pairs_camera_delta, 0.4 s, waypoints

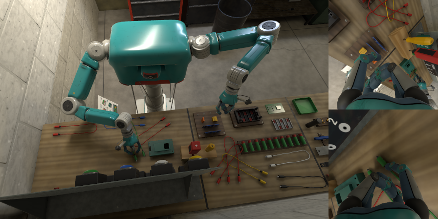R -170 240 953, 16 86 49, -24 -44 86, 0, tips 0 22 81, 15 0 123, 0 -7 98, -15 0 123. L 305 15 874, -7 78 63, 22 62 -75, 0, tips 0 -22 80, 15 0 123, 0 8 97, -15 0 123. Base. Camera 1860, 1 -42 -91

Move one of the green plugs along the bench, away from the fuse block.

R: position x=+1 y=+23 z=+8 rotation rx=+0.1 ry=-3.0 rz=-7.1 thumb thumb_x=+0 thumb_y=+1 thumb_z=+5 index index_x=+0 index_y=+0 index_z=+0 middle middle_x=+0 middle_y=-9 middle_z=-10 ring ring_x=+1 ring_y=+0 ring_z=+0 | L: position x=+0 y=+0 z=+0 thumb thumb_x=+0 thumb_y=-1 thumb_z=+5 index index_x=+0 index_y=+0 index_z=+0 middle middle_x=+0 middle_y=+9 middle_z=-10 ring ring_x=+0 ring_y=+0 ring_z=+0 | base forward=+0 left=+0 turn_left=+0.0
